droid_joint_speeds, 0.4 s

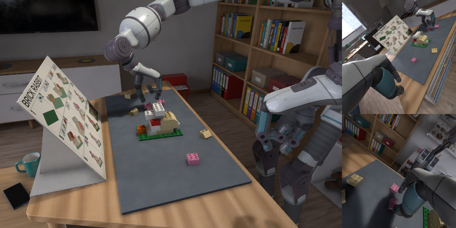R joints 98 38 -100 78 107 -99 -142, 646 -249 63, -4 1 -100, -100 -3 4, 25, tips 21 26 153, 22 90 155, 9 54 92. L joints 65 89 -65 131 64 -38 17, 510 347 179, 0 0 -100, -85 53 0, 4, tips 22 -40 153, 24 -75 155, 9 -54 93. Torso joints 486. Camera 864 662 471, -29 -84 -47, -95 32 1

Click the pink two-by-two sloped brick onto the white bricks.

[0.03, -0.08, -0.05, 0.01, -0.19, -0.11, -0.32, 0.79, 0.000, 0.000, 0.000, 0.000, 0.000, 0.000, 0.000, 0.000, 0.000, 0.00, 0.00, 0.00, 0.00, 0.00, 0.00, 0.00, 0.97, 0.000, 0.000, 0.000, 0.000, 0.000, 0.000, 0.000, 0.000, 0.000, 0.000]
